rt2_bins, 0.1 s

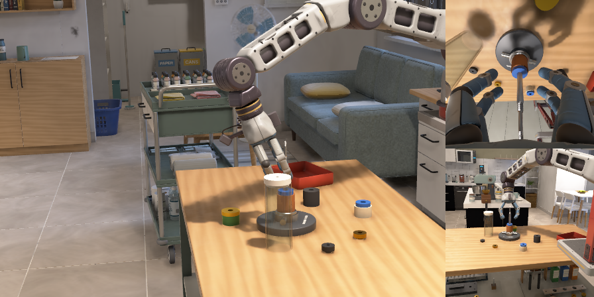R 811 308 134, -38 1 -93, -3 -100 0, 68, tips 18 -44 147, 18 40 147, -18 39 147, -18 -40 147. Camera 1114 1885 572, -11 -97 -23, -99 12 -3

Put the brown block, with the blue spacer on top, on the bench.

0 128 128 116 128 128 128 151 128 130 128 128 125 128 128 125 128 128 131 128
